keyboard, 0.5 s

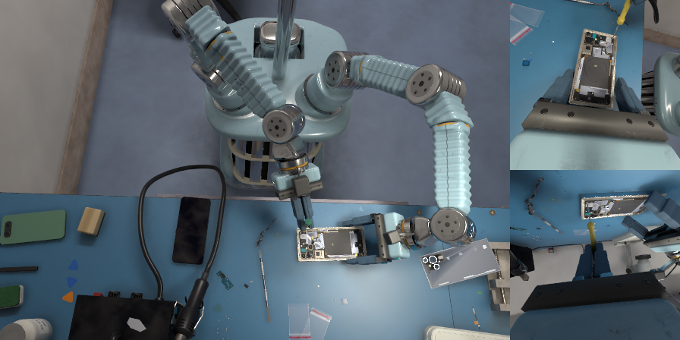R 121 831 176, 23 55 -80, 96 0 28, 8. L 238 907 146, -75 67 -2, -3 0 100, 77. Camera 930, 1 94 34, 100 -1 0

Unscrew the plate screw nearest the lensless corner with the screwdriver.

R> a1 q14 x8 L> x10
